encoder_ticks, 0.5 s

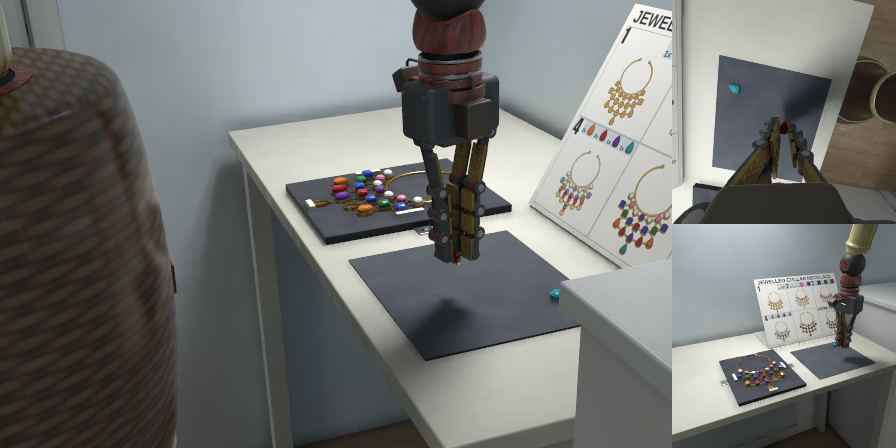R joints -5 30 43 91 -2 15 91, 525 38 857, 1 -1 -100, -100 -9 -1, 12. Torso joints 373. Camera 57 -674 1246, 39 83 -39, 89 -44 -6
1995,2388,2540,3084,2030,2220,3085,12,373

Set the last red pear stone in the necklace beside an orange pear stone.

1817,2428,2507,3024,2052,2277,2715,0,373
